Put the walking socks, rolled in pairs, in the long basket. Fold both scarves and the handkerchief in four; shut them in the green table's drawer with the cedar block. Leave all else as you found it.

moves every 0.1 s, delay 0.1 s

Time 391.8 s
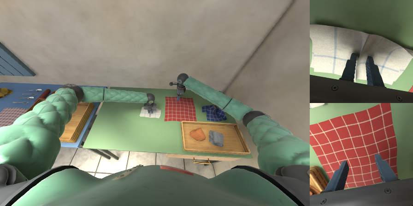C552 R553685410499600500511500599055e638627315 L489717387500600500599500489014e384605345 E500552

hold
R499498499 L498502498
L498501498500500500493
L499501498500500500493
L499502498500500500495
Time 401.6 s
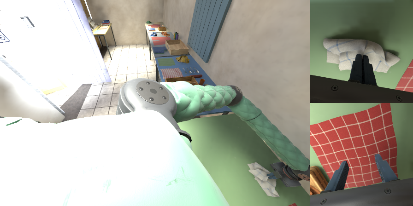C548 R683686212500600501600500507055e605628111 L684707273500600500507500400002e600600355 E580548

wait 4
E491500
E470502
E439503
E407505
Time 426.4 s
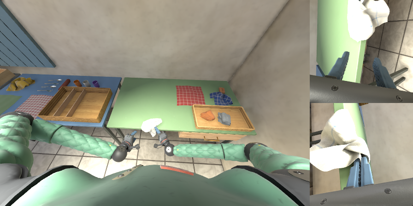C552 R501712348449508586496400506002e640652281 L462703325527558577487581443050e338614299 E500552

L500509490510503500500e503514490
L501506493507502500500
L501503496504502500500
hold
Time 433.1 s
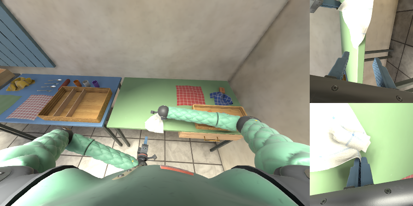C552 R517708378502591541478460589002e633634315 L485712321505531595480594471050e372649300 E500552

R500498504493492498500 L523503501505498496500e524515501
R499498503494491497500 L524504502506499495500
R499499503494491497500 L524504502506499494500e519516491
R499499503493491498500 L523503502505499494500e515518484
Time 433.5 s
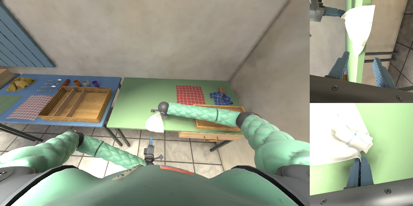C552 R516707380501595533465470589002e632630319 L495714322504523597487597478050e381656298 E500552

R500498503493491498500 L521503502505499495500e516516488
R501498502494491497500e495490513 L521503503505499495500e520512496
R500498502494492498500 L520503504505500495500e520509501
R500498503495493498500 L517503504504500495500e518507502
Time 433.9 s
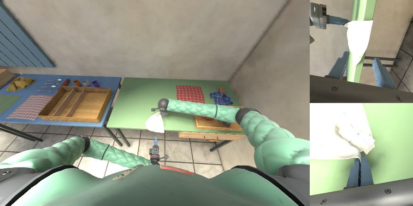C552 R516707381500597523453479586002e631626324 L504716324504515599495599485050e389662294 E500552

R500499501496495498500 L513502502503500497500
R499498500497496499500 L509500501503500498500
R499499499 L504500500
L501499499500500499500
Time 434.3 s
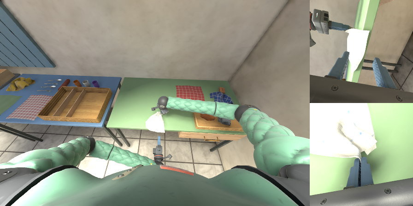C552 R516707382500598518447485583002e630625325 L509717325504510599499599490050e393664294 E500552

hold
hold
hold
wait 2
R498498499 L498499500
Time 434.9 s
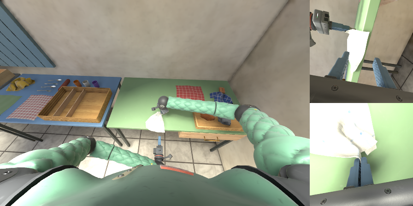C552 R516707382500598518447485583002e630625325 L509717325504511599499599489050e394664294 E500552

hold
hold
hold
L503500500
L506501503501500500500
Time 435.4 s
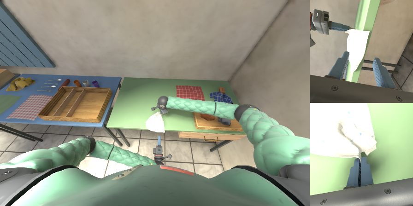C552 R516707382500598518447485583002e630625325 L509717326504511599499599489050e394664294 E500552

L509502506
L511502508501500500500
L511502510501500500500
L511501512502500500497e513500509
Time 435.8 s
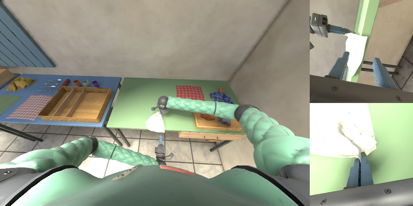C552 R516707382500598518447485583002e629625325 L514718329504509599499600491050e398665295 E500552

R499499499 L508500513e511498510
L505500514501500500500
L503499515501500500500
L502498515501500499500
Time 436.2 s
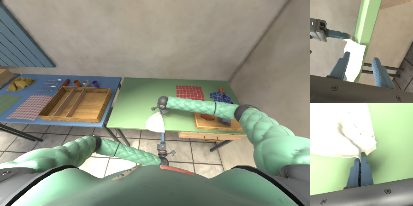C552 R516707382500598518447485583002e629625325 L517719334504507600499600493047e401665297 E500552

L500497515501500499500
L499497514501500500500
L499497511501500500497e502495509
L500497507
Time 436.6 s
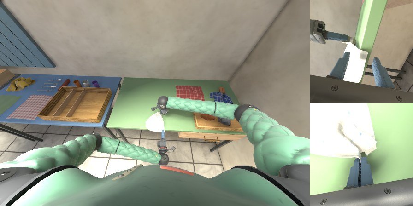C552 R516707382500598518447485583002e629625325 L517719341504506600500600494047e402664300 E500552

L500497504
hold
hold
hold
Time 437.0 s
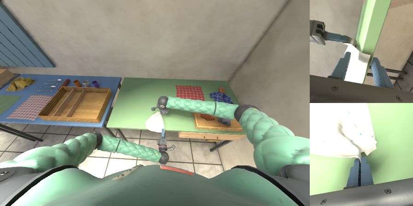C552 R516707382500598518447485583002e629625325 L517718343504505600500600495044e402663301 E500552

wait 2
L499499499500500500486
L499499499501501500471
hold
L499499500500500500500
hold
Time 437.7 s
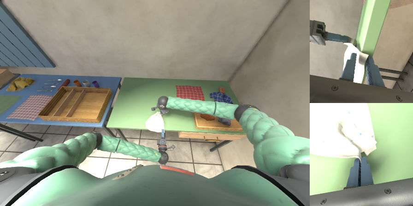C552 R516707382500598518447485583002e629625325 L517718343505505600500600495015e402663301 E500552

hold
L499499499500500500485
hold
hold
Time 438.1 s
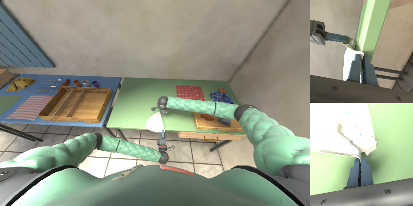C552 R516707382500598518447485583002e629625325 L517718343505505600500600495003e402663302 E500552

L499501500
hold
hold
hold
hold
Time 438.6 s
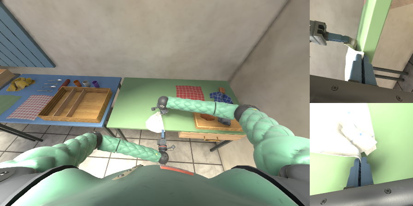C552 R516707382500598518447485583002e629625326 L517718343505504600499600496002e402663302 E500552

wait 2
R499497500499497499500 L499499500499500498500
R499496501498495499500 L499497500499500496500
R498495501498492499500 L498494500498500493500
R498494501497490499500 L497492499498500490500
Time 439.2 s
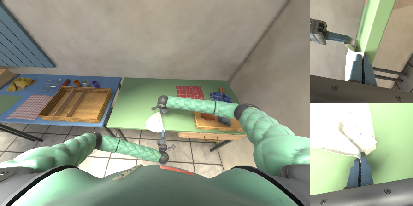C552 R516707383500599516441487580002e629623327 L517717343505505600505600494002e401663301 E500552

R497491502496488498500 L497489498499499489500
R497490502496487498500 L497486498499499489500
R496490502496486498500 L496485498499499488500e492497501
R496491502496486498500 L495486498499499487500
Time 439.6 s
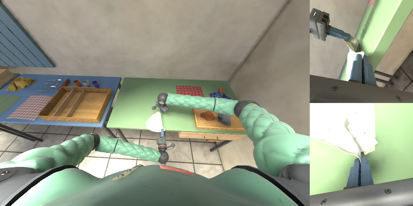C552 R515703384500600510427493568002e628619331 L516712343505507600521597492002e397662300 E500552

R496491501496486499500 L495486499499499487500
R496490501496487499500 L495485499499500487500
R496490501498487499500 L494484499499499486500
R495491501499488499500 L494484499499499486500e490496499
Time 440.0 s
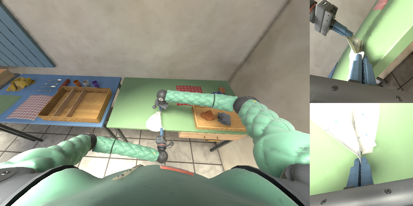C552 R513700385500600505414498552002e626615334 L514706342505508600541591491002e393662297 E500552

R494490501499489500500 L493484499500499486500e490496500
R493489501499489500500 L492483500500499486500e488496499
R493490501499488499500 L490483500500499485500e487496497
R492489501499488499500 L489482500500499485500e486495497
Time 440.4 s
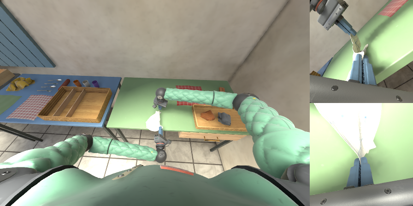C552 R511696385500600503407499536002e625612337 L511699343505508600559580491002e388660296 E500552

R491489500499488500500 L489483500500499485500e486495497
R491489500499488500500 L488483500500499486500e486495497
R491488501499489500500 L488482500500499486500e486494497
R490487501499489500500 L487481500499499485500
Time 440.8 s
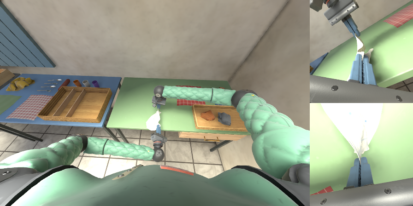C552 R508692386500600502402500520002e622609341 L506692343505507600575566491002e382658294 E500552

R490487500499489499500 L488481500499499485500
R489487500499489499500 L487481500500499486500
R487485501499492500500 L485481500500499486500
R486483501 L484480500500499486500e483491498
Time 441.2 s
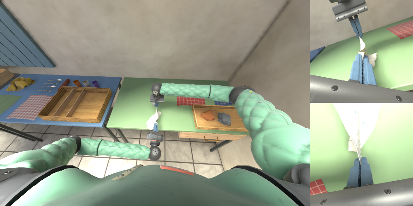C552 R503686387500600500400500505002e619606344 L501684343505507600587548492002e375656291 E500552

R484480501500499500500 L483479500500499486500e482489499
R482479501 L483479500500499486500e481489497
R480477501 L480478500499499486500e479488494
R480478501 L479479500499499486500e478487494
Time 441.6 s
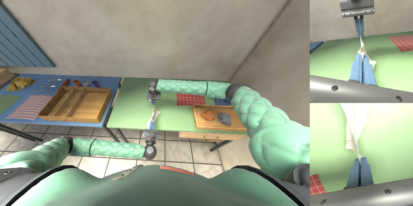C552 R495678388501600500400501504002e613603348 L493676344505507600596528493002e367651289 E500552

R478478501 L479479499500499486500e478486494
R478478501 L479479499500499486500e478486494
R478480500 L479481500500499489500e479485494
R478482500 L479482500500499491500e479484495
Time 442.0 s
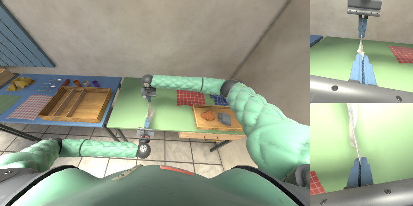C552 R486669388501600500400501504002e606601353 L484667344505507600599509494002e357645285 E500552

R480485500 L480485500500499493500
R482487500 L482487500500499495500
R486489500 L486489500500500496500
R491492499 L490493500
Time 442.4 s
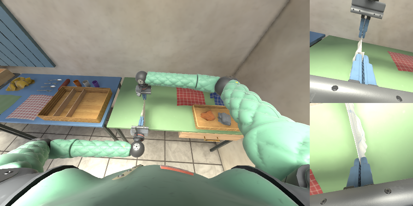C552 R479665389501600500400501504002e601599355 L477663344505507600600501495002e351641282 E500552

R496495499 L495496499501500499500
hold
L502498499500500500500
hold
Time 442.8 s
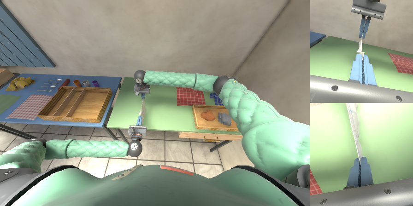C552 R477664389501600500400501504002e598599356 L475662345505506600600500495002e349639281 E500552

hold
hold
hold
L502499498
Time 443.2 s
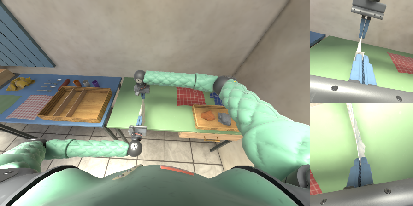C552 R477664389501600500400501504002e598599356 L475661345505507600600500495002e348639281 E500552

R502498498
hold
hold
hold
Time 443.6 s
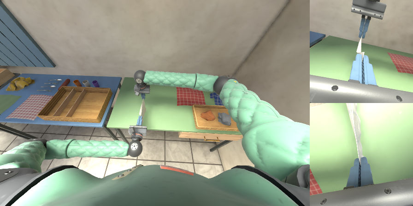C552 R477663389501600500400500504002e599599356 L475662345505507600600500495002e349639281 E500552

hold
hold
hold
hold
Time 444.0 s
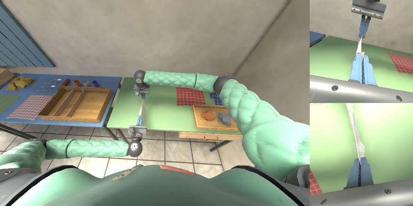C552 R477663389501600500400501504002e598599356 L475662345505507600600500495002e349639281 E500552

hold
hold
hold
hold
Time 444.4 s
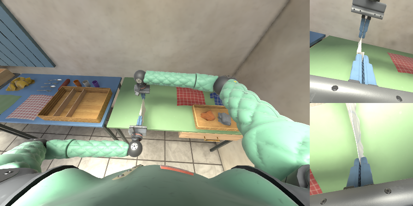C552 R477663389501600500400501504002e598599356 L475662345505507600600500495002e349639281 E500552

hold
hold
hold
hold
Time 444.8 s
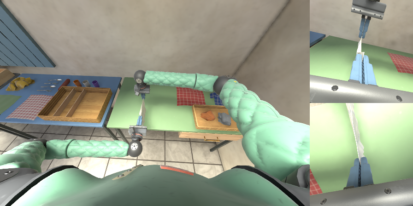C552 R477663389501600500400501504002e598599356 L475662345505507600600500495002e349639281 E500552

hold
hold
hold
hold
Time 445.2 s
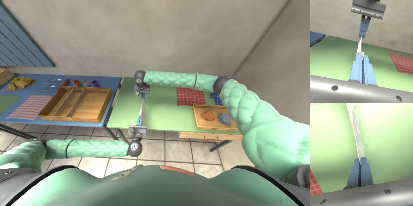C552 R477663389501600500400501504002e598599356 L475662345505507600600500495002e349639281 E500552

R499501499 L499501499
R496504499 L496504498
R492507499e488503502 L492507498e495494501
R489509500e486505502 L490509499500499500500
R487511500500500501500e484506502 L487510499
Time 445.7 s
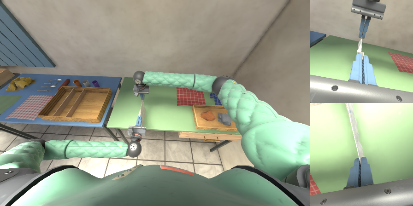C552 R474666389501600500400501504002e595600357 L472664344505507600600500495002e346637280 E500552

R486512500e482508501 L486511499
R485511500 L485512499500500501500
R485512500 L485511499
R484512499 L484511499500500501500
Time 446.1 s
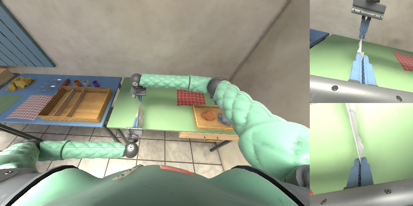C552 R468672389500600500400500504002e589603357 L466670344504507600600501495002e342634277 E500552

R484511500 L483511500500500501500
R483510500 L483511500500500501500
R483510500 L483511500500500502500e490489498
R483510499 L484511500e491490499
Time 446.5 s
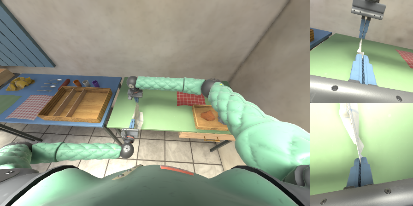C552 R460677390500600500400500504002e581606357 L458675345504507600600502495002e338630274 E500552

R484509500 L484510500500500501500e491490498
R484509500 L484510499500500501500
R483510499 L483510500
R484510499 L483510500500500501500
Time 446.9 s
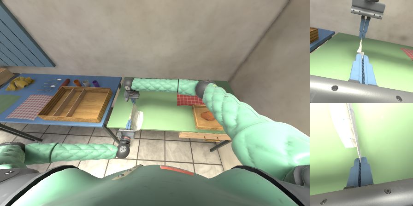C552 R453682390500600500400500504002e573609357 L451680345504507600600504495002e335626272 E500552

R482510499 L482510500500500502500
R483509500 L483510499
R482509500 L483510499500500501500
R483509500 L483509500500500501500e493490499
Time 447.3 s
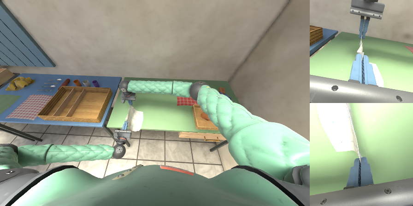C552 R445687390500600500400500504002e565611356 L443685346504507600600506495002e331623269 E500552

R482509500 L483509500e493489500
R483508500 L482508500500500501500
R482507500 L482508500
R484506500 L484506500
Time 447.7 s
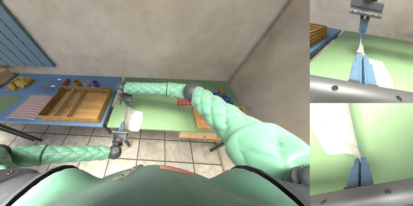C552 R438692391500600500400500504002e556613355 L435689346504507600600507495002e329619267 E500552

R485505499 L485505500
R489503499 L488504499
R492502499 L492503499
R497500500 L497500499
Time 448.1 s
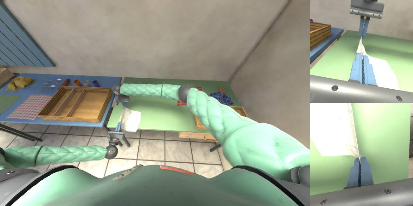C552 R432694391500600500400500504002e551614354 L430692346504507600600507495002e327617266 E500552

hold
hold
hold
R504498498500500501500 L504499498500500501500
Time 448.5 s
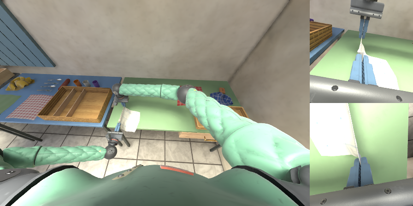C552 R431695391500600500400500504002e550614354 L429692346504507600600507495002e327616265 E500552

R507498497500500503500 L507500497500500502500
R511499497500500505500 L511501497500500504500
R514500496500500507500 L514502497500501506500e507508508
R515501496501500509500e524507497 L516503497500501507500e508509509
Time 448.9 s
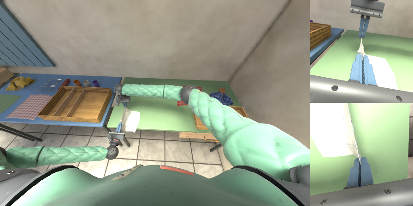C552 R435695390493600500400493504002e558616354 L433693346505507600599512495002e329619267 E500552

R515502496501500510500 L516504497500501508500e509510508
R515503497500500510500 L515505496501501510500e509511507
R515506497500500511500 L513507496501501512500e510511508
R513508497501500512500 L512508497501501513500
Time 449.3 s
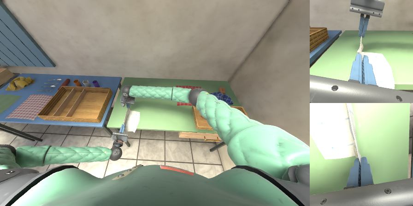C552 R440696389480598501402480505002e568619352 L438695345505507600597524493002e331623269 E500552

R513510497501500512500 L513509498501501513500
R512510497501500512500 L513510498500501513500
R513510497500500512500 L513510497500500513500
R512509497500500511500 L512510497501500513500
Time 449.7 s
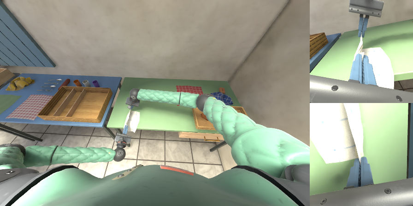C552 R445702388462592502408462504002e584627345 L443700344504507600589545493002e337629271 E500552

R511509498501500510500 L512510497501501513500
R511510497501500510500 L511510498500501513500e510509509
R510509497501500509500 L511510498500501513500e510508510
R510508498500500509500 L511509498501501513500e511509509
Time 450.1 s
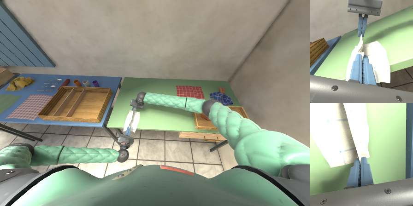C552 R449706388449586502414449504002e592633339 L448705343504507600579561492002e341633274 E500552

R510507498500500510500 L511509498501501513500
R510508498500500509500 L510508498501501513500
R509507498501500508500 L510507498500501513500
R509506498501500506500 L509507499500501513500
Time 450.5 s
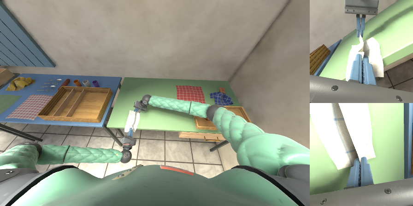C552 R453710387439579502421439504002e598637333 L452709343505507600565575491002e344637276 E500552

R509506498501500505500 L508507499501501512500
R508505499500500505500 L507506499501501512500
R507505499500500504500 L506505499500501511500e508504508
R505503499500500503500 L505503499500500508500
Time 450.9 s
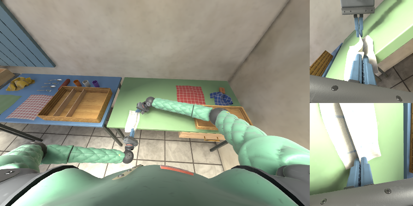C552 R456713387434575503425433503002e602640329 L454712343505507600551585491002e347640278 E500552

R504501499500500502500 L504502499500500506500
hold
hold
L501499499
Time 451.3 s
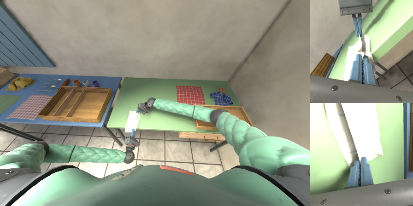C552 R457714387432574503426432504002e602640328 L455713343504508600547588491002e348640279 E500552

hold
R501499499
R501499499500500501510 L501498499501500501510
R501498499501500501507 L501498500501501504507
R500497500501500501516 L501498500501501508516
